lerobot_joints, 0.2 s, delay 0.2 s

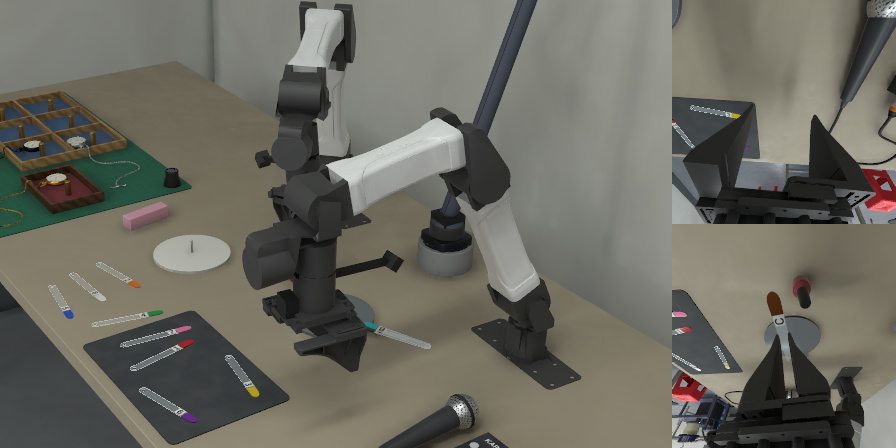R joints 50 14 91 67 83 -50, 292 -46 110, 0 19 -98, -98 -19 -4, 12. L joints 1 26 76 80 88 -3, 398 293 109, -2 -3 -100, 7 100 -4, 75. Camera 1101 1416 980, -47 -76 -45, -86 51 2
{"right_j1.pos": 50.0, "right_j2.pos": 13.8, "right_j3.pos": 90.6, "right_j4.pos": 67.3, "right_j5.pos": 83.3, "right_j6.pos": -50.4, "right_grip.pos": 16, "left_j1.pos": 0.7, "left_j2.pos": 25.8, "left_j3.pos": 75.7, "left_j4.pos": 79.5, "left_j5.pos": 88.0, "left_j6.pos": -3.3, "left_grip.pos": 100}

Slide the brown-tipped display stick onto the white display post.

{"right_j1.pos": 34.7, "right_j2.pos": 5.3, "right_j3.pos": 100.2, "right_j4.pos": 66.4, "right_j5.pos": 81.5, "right_j6.pos": -59.5, "right_grip.pos": 2, "left_j1.pos": 0.7, "left_j2.pos": 25.8, "left_j3.pos": 75.7, "left_j4.pos": 79.5, "left_j5.pos": 88.0, "left_j6.pos": -3.3, "left_grip.pos": 100}
